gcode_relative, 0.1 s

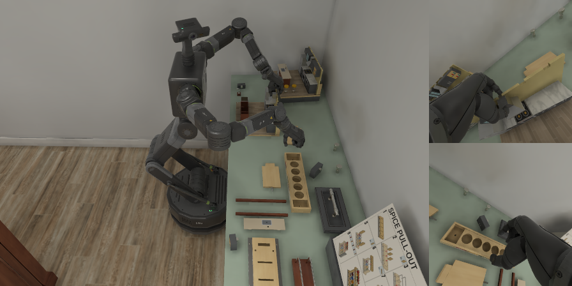R 523 -328 1030, -1 0 -100, 99 -13 -1, 34, tips 15 13 124, 15 80 125, 6 44 75, -10 40 66, -22 39 60. L 479 155 992, -3 0 -100, -100 0 3, 19, tips 15 -23 124, 14 -69 125, 6 -45 63, -10 -43 56, -22 -42 51. Base. Camera 238 -1451 2124, -6 72 -69, 100 5 -3

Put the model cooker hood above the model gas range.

T1 G91 G1 X22.5 Y1.9 Z-17.5 A0.0 B0.2 C-4.9 S33.5
T2 G91 G1 X1.0 Y0.3 Z10.1 A0.0 B0.0 C0.0 S23.6
T2 M100 (thumb) -1.0 5.6 0.0
T2 M100 (index) 0.0 -6.2 0.0
T2 M100 (middle) 0.0 0.2 1.3
T2 M100 (little) -0.4 1.0 1.1
